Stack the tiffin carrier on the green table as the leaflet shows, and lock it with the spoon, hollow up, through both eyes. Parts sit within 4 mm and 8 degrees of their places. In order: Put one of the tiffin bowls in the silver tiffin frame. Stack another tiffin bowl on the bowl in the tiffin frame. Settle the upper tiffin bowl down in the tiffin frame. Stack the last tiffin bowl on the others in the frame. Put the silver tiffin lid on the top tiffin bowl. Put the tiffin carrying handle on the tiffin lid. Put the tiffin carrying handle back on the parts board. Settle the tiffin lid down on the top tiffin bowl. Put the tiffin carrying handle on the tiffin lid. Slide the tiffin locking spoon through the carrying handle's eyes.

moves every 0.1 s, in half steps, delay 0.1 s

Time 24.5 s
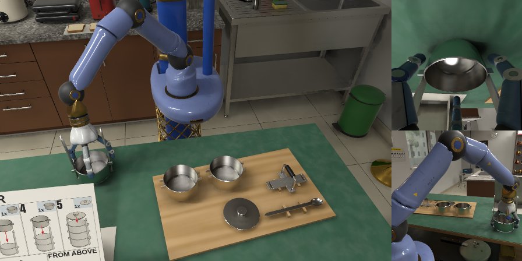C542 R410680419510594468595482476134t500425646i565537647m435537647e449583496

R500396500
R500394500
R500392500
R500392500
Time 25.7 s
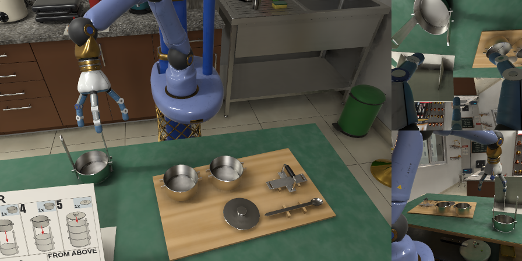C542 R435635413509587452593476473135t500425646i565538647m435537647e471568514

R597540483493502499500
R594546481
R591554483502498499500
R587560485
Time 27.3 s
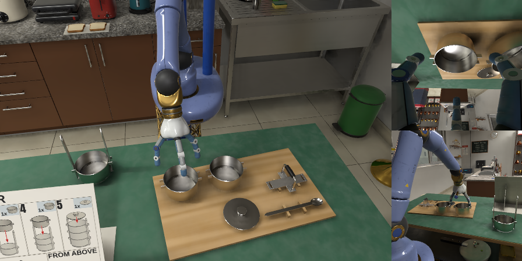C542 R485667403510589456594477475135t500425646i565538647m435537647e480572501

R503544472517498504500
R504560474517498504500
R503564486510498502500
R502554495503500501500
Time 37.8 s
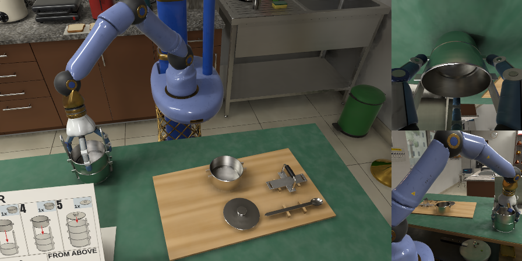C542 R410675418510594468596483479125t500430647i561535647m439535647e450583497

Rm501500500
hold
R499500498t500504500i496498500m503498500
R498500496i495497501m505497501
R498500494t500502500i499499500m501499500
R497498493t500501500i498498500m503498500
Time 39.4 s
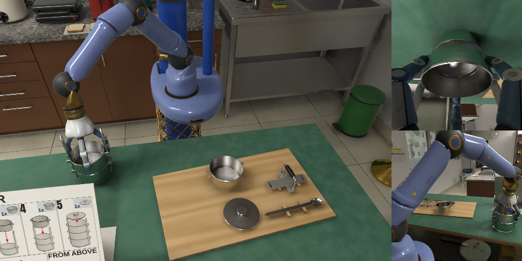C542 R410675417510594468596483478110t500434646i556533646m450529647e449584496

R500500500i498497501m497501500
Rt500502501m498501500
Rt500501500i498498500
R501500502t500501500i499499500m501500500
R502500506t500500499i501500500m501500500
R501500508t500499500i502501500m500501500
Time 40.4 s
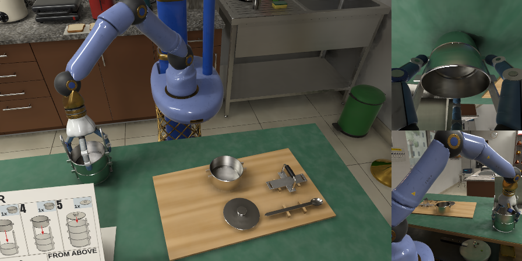C542 R410675418510594468596483479120t500430646i560535647m445532647e449583497

Rt500499500i501500500
R500496500i500499500m497502499
R500476500t500497500i504502500m494503499
R500450500
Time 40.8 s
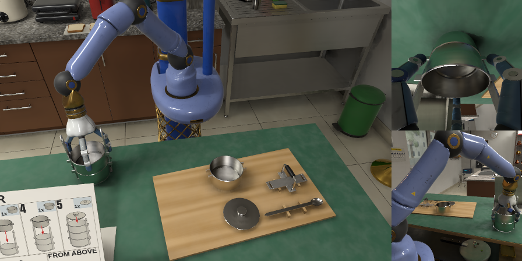C542 R410673418510594468596483478127t500428646i562535647m439535647e450582497

R500424500t500497501
R500406500
R500398500
R502396499
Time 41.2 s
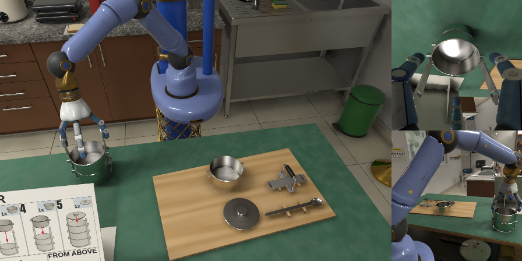C542 R410653418509594468596483478134t500425647i565537647m435537647e454579501

R508398499
R523406499497502499500
R556436498492504497500
R586466498488504497500
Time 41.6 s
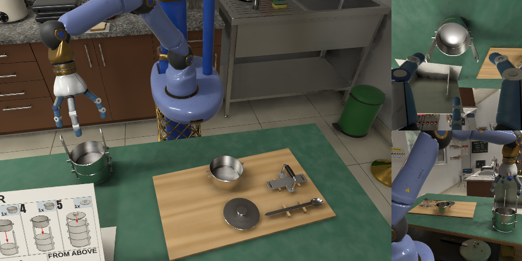C542 R416634418510593465596482477134t500425647i565537647m435537647e459574505

R601490498486506497500
R606502498486508497500
R608506498488506497500
R606508498488506497500
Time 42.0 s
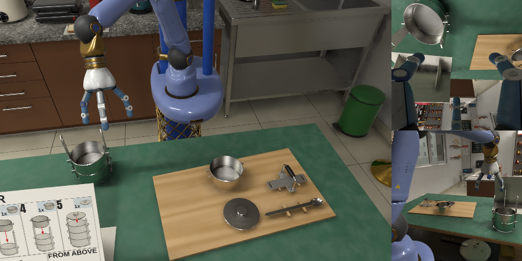C542 R439633417509589455594477475134t500425647i565537647m435537647e472567516

R603514497488504497500
R603518497490504498500
R601522498495504498500
R601528498497502499500
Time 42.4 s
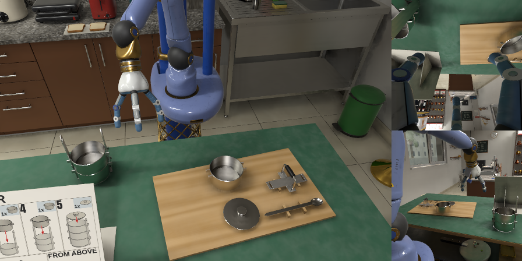C542 R462637416509585448593474473134t500425647i565537647m435537647e480564524

R599534497497502499500
R596538496
R596540496502500499500
R594544497504498500500
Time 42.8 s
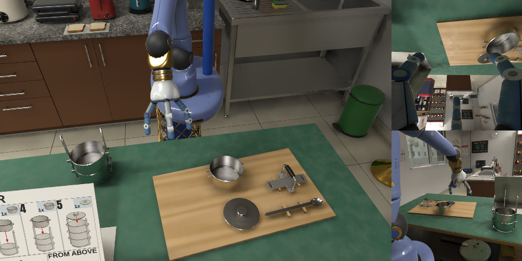C542 R484646414508585447592473472134t500425647i565537647m435537647e483564523

R592548497507498501500
R592550497507498501500
R592550496506498499500
R590550496504498500500
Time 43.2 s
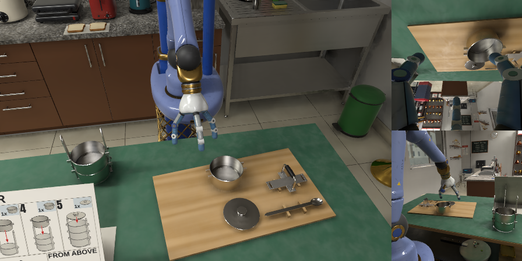C542 R504657413509587452593475472134t500425647i565537647m435537647e486566515

R584546497504498500500
R575540496504498500500
R554530499504498500500
R532518499
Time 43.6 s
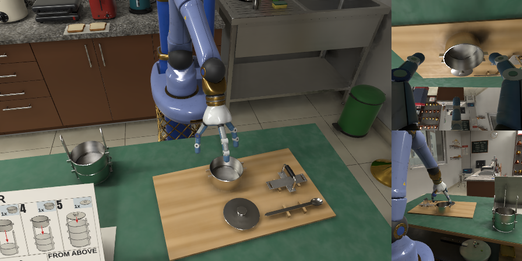C542 R520666413508589455593477472134t500425647i565537647m435537647e490569507

R515508500
hold
hold
hold
R504522485510496502500
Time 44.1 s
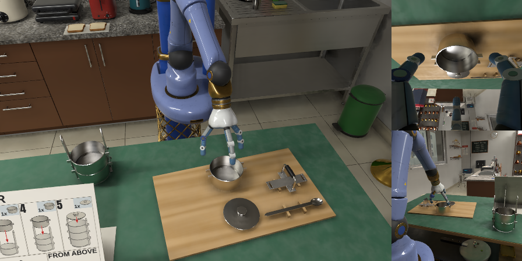C542 R522667413509589455593477473134t500425647i565537647m435537647e491570506

R509548470519494503500
R509564470517494504500
R504564483510496502500
R502556495504498500500
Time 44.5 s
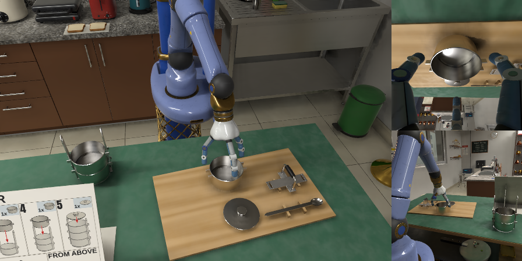C542 R524678408508594465595482474134t500425647i565537647m435537647e492577492

R501546497
R500526500
hold
hold
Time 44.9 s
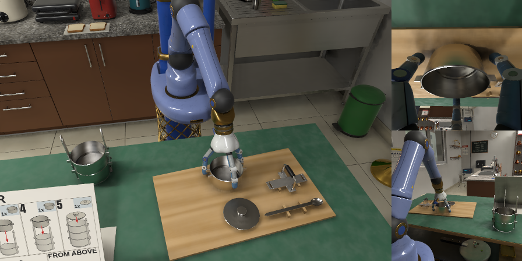C542 R524686407508594467595483474134t500425647i565537647m435537647e493579489

hold
Rt500503500i498499500m503499500
Rt500509500i493496500m508496500
Rt500512500i490494500m511494500
Ri490494500m510494500
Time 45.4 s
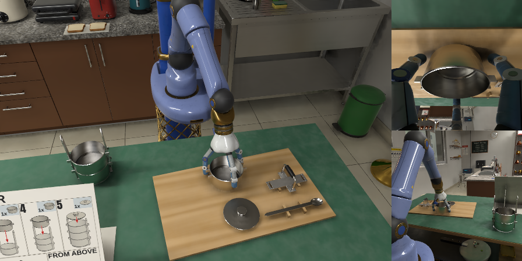C542 R524686407508594467595483474119t500433647i559534647m442534647e493579489

Rt500506500i490494500m510494500
Rt500495501i498499501m503498501
Rt500501501i491495501m509495501
Rt500508501i485492501m516491501
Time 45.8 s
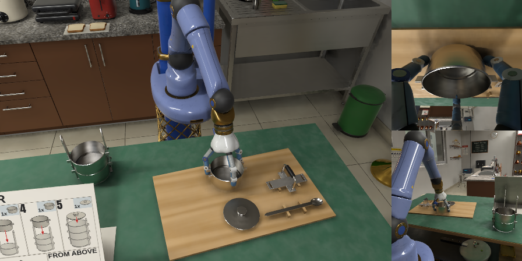C542 R524686407508594467595483474112t500433648i555531647m446530647e493579489

Rt500511501i482490500m518490500
hold
Rt500510501
Rm516492500
hold
R500496500
R500474500
R497448499
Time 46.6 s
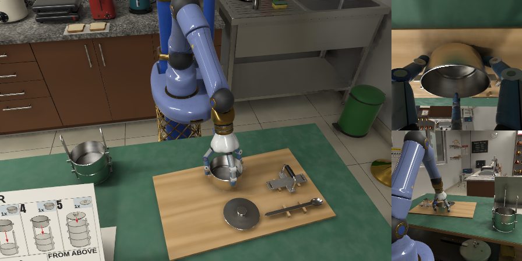C542 R524684407508594467595483474109t500434648i554530647m448529647e493578490

R485426500
R470414500
R445418499500498500500
R424432500
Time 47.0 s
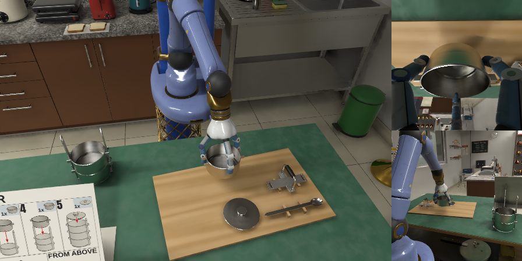C542 R517667407508594466595483475109t500434648i554530647m448529647e488573498

R415440499502498499500
R413444500501498497500
R412444498499498498500
R410444499500498500500
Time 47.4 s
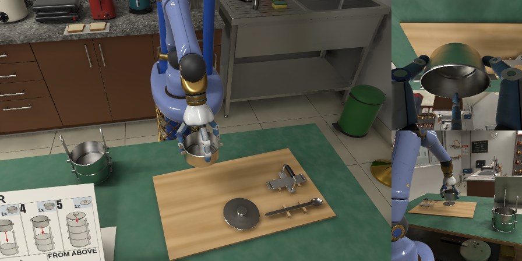C542 R498654408510594467595481476109t500434648i554530647m448529647e481570505

R410446499500498500500
R411448501500498500500
R409450500500498500500
R406456499500498500500
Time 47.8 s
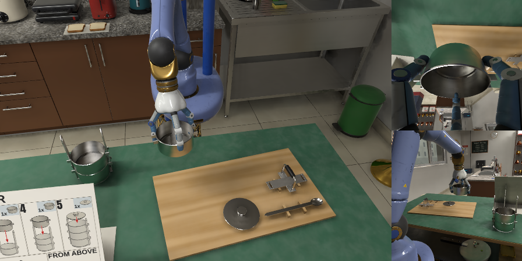C542 R479642408511594467596481478109t500434648i554530647m448529647e476569509

R404462500
R402466500500498500500
R402472499
R397478498
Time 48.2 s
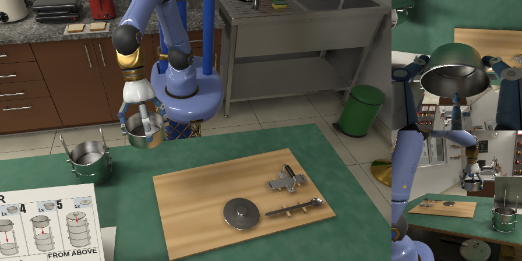C542 R457635408512594467596481479109t500434648i554530647m448529647e470570507

R398484500
R398490500
R398496500
R398500500
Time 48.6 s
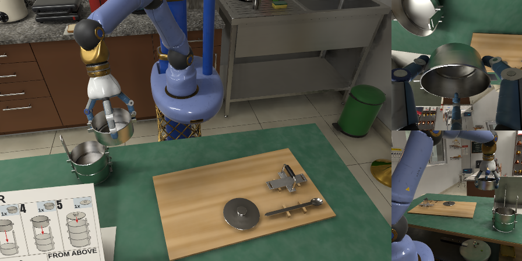C542 R434633409512594467596481479109t500434648i554530647m448529647e461575503

R402502500
R411502501
R435502500
R459500500
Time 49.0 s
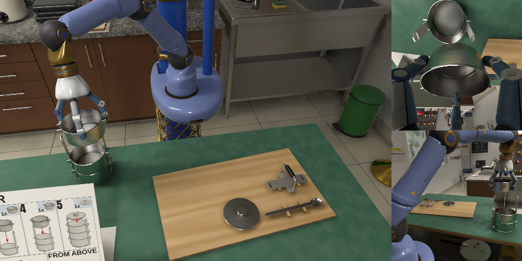C542 R416633409512594468596481479109t500434648i554530647m448529647e451581498

R478498500498500501500
hold
hold
hold
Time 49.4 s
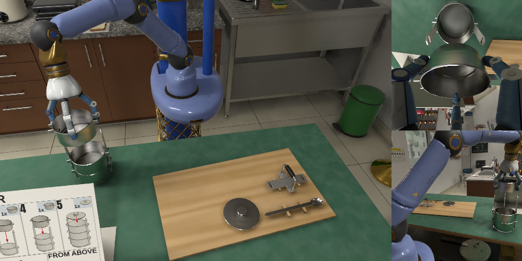C542 R413633409511594467596481480109t500434648i554530647m448529647e450583497

hold
hold
R494502522
R488508544501502502500
R489520546502502504500
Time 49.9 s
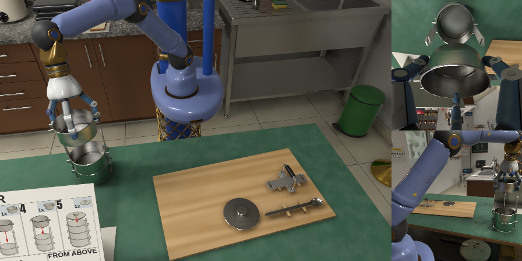C542 R412634412511594467596481479109t500434648i554530647m448529647e451580501

R493532534
R494542518
R498546505
R500550500
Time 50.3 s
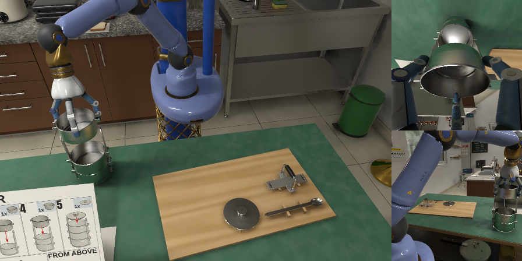C542 R410642418510594467596483479109t500434648i554530647m448529647e451578504

R500552500
R500552500
R500552500
R500548500t501511501i485490501m513494500
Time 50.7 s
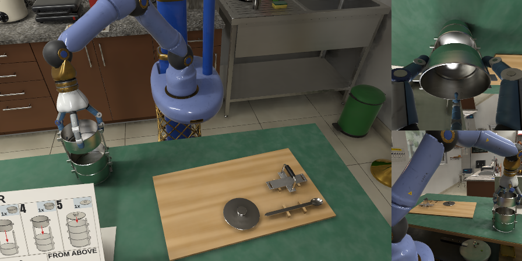C542 R410654418510594468596483479108t500434648i553530647m449528647e450579503

R500538500
R500528500
R500520500
R500510500
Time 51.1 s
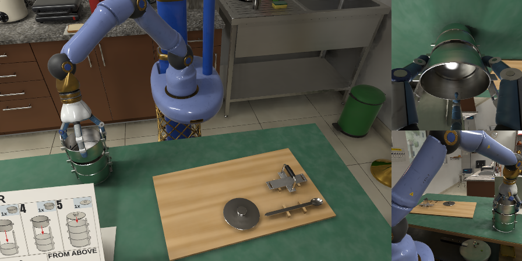C542 R410662418510594468596483479108t500434648i554530648m450528647e449580502

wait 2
Rt501508501i488492500m510495500
Rt500503500i496497500m503498500
Rt500499500i501500500m499500500
R500502500t500499500i501501500m499501500
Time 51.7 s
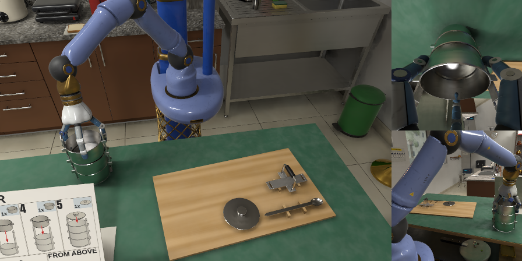C542 R410662418509594468596483478109t500433647i554530647m449529647e449580502

R500502500t500498500i502501500m499501500
Rt500498500i502501500m498502500
Rt500495500i505503500m494504500
Rt500492500i510506500m487508500
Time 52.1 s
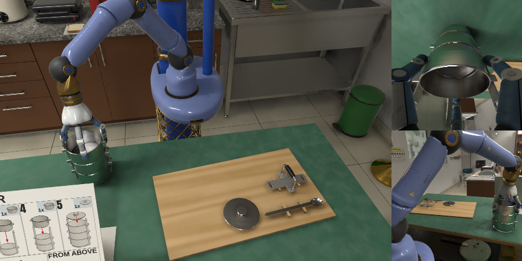C542 R410663418509594468596483479115t500430647i556531647m447530647e448580502

Rt500494499
Rm493505499
Ri502502499
hold
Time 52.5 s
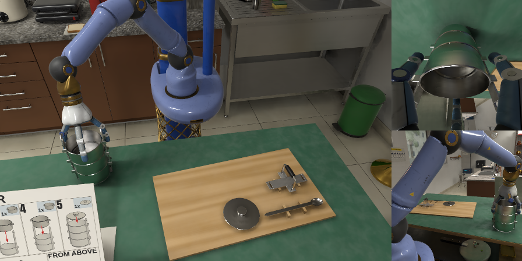C542 R410663418510594468596483479136t500424647i566537647m435538647e448580502

hold
Rt500501500
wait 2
R500472500t500507500i495497500m505497500
R500442500t500512500i490495500m509494500
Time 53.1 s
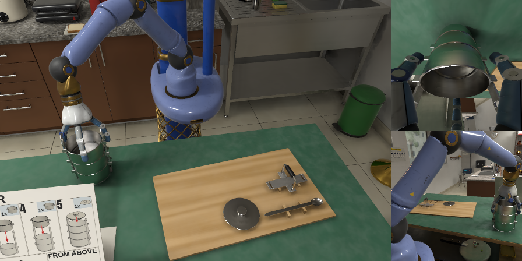C542 R410662418510594468596483479136t500424646i566538646m435538647e449580503

R500418500t500511500i489494500m510494500
R502402499t500508500i490494500m510494500
R515400496499502498500t500493500i489494500m510494500
R535408490497502497500i489494500m510494500
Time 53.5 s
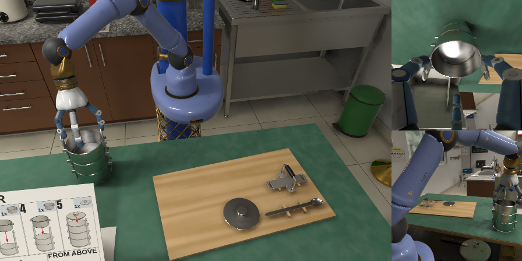C542 R411643418509594467596483478109t500437646i554531647m446531647e452577505

R565442479490504498500t500491500i489494500m510494500
R591480470486506497500i489494500m510494500
R603498467486506497500i490494500m510494500
R605504466486506497500i490494500m510494500
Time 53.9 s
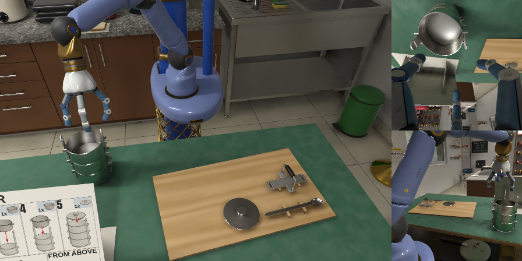C542 R427633412509591460595480476097t500427647i541524647m458524647e462572509

R606508468487506495500i490494500m511494500
R604510469487506495500i490494500m511494500
R601516468488506498500t500513500i498499499m502499499
R601522468490504498500t500520500i494496498m506497498
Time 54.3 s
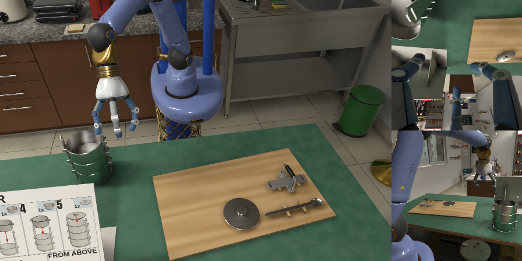C542 R449635404510586450593475474079t500427647i530517647m470517647e470569512

R601528468493502499500t500513500i497498500m503498500
R598530469495500498500t500510500
R598536469t500510500m502499501
R595542468t500513500
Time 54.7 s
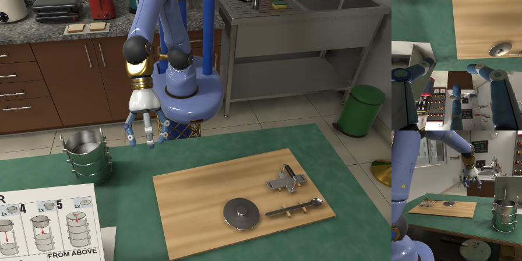C542 R471641397510584446593472474062t500445647i527515646m473515646e475569508

R595546468500498500500t500512500
R593548469501496502500t500512500
R591548470503496501500t500512500
R591550470
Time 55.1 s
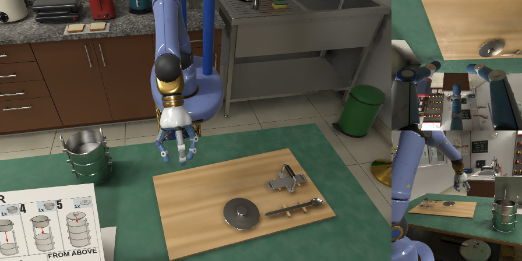C542 R492652389510584447593473476051t500460647i526515646m474515647e481573498

R592552471502496499500t500504499i493496498m507496498
R590552470503496501500t500502500i499500500m499500500
R590550470503496501500t500503500i498499500m502499500
R590550470502496499500t500508498i494497498m506497498
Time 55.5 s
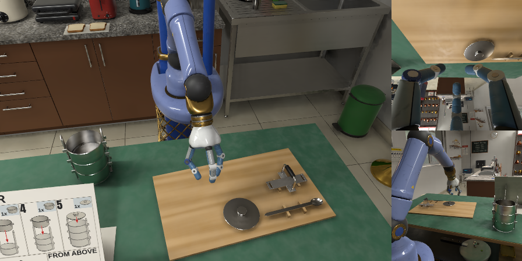C542 R512663383511586450594474477042t500467646i523513646m477513646e489581486

R582546474502496499500t500501500i502501500m499501500
R570538476t500501501i503502501m497502501
R548526484500498500500t500498501
R528516490
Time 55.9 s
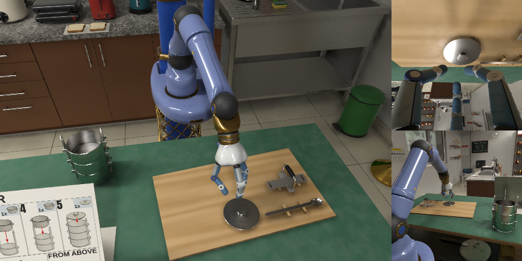C542 R530673377513587452595475479041t500470647i524514646m476514646e498589478

hold
R504502498500500500500
hold
hold
